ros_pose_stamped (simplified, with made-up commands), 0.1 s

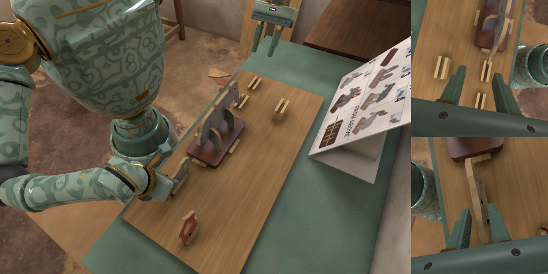R 482 -173 91, -8 49 -87, 99 16 0, 26. L 460 262 240, 9 -49 -87, -99 -17 -1, 40. Camera 771 -308 681, -42 41 -81, 75 66 -5
right_pose: {position: {x: 0.4823, y: -0.1733, z: 0.0912}, orientation: {x: -0.626, y: -0.736, z: -0.166, w: 0.197}}
right_gripper: {position: 0.0255}
left_pose: {position: {x: 0.4597, y: 0.2620, z: 0.2398}, orientation: {x: 0.737, y: -0.625, z: 0.200, w: 0.162}}
left_gripper: {position: 0.0399}

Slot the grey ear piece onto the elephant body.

right_pose: {position: {x: 0.4825, y: -0.1734, z: 0.0714}, orientation: {x: -0.626, y: -0.736, z: -0.167, w: 0.196}}
right_gripper: {position: 0.0219}
left_pose: {position: {x: 0.4598, y: 0.2622, z: 0.2398}, orientation: {x: 0.737, y: -0.625, z: 0.200, w: 0.162}}
